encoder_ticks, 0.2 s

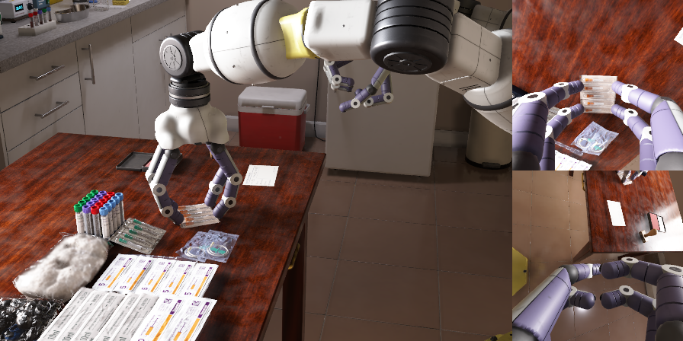R joints 98 22 -77 110 -95 67 -107, 630 138 119, 24 57 -79, 89 19 41, 0, tips 0 0 234, 29 18 173, -29 18 173, -29 -18 173. L joints -37 130 25 80 -56 75 -123, 735 706 23, 0 0 -100, -65 -76 0, 60, tips 29 43 233, 29 -43 234, -29 -44 234, -29 46 234. Torso joints 364. Camera -50 1769 660, 47 -79 -39, -86 -51 0
3163,2298,1174,3303,972,2812,825,0,0,0,234,29,18,173,-29,18,173,-29,-18,173,1621,3525,2328,2960,1409,2907,648,60,29,43,233,29,-43,234,-29,-44,234,-29,46,234,364

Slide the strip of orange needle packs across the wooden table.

3163,2298,1175,3303,972,2812,826,0,0,0,234,29,18,173,-29,18,174,-29,-18,174,1621,3523,2328,2961,1410,2906,647,39,29,38,233,29,-34,232,-29,-34,233,-29,34,232,364
